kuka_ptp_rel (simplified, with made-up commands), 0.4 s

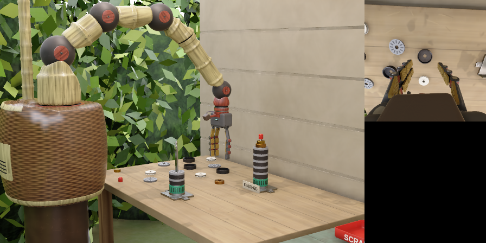R joints 8 54 25 64 0 38 -11, 720 -95 89, -2 0 -100, 6 -100 0, 74. Torso joints 446. Base. Camera -653 -1913 581, 54 83 -15, 84 -54 -1

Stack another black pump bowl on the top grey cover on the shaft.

PTP_REL {A1 -0.45, A2 3.19, A3 -0.60, A4 -2.72, A5 0.02, A6 0.08, A7 0.43}
